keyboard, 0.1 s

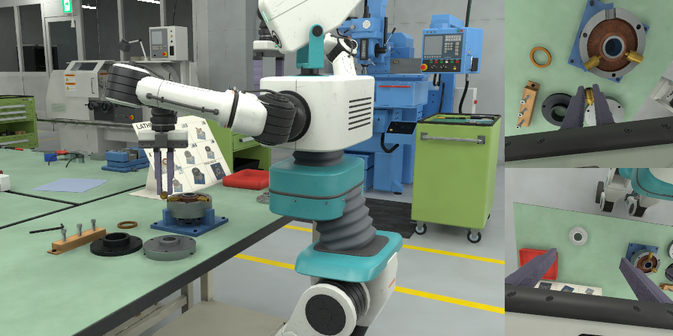R 54 83 1647, 0 100 0, -50 0 -86, 128. L -244 331 1355, 0 100 -7, 100 0 1, 17. Base. Camera 1256, 0 20 98, 100 0 0

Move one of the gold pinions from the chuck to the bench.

L> a2 f24 s4 k1 x17
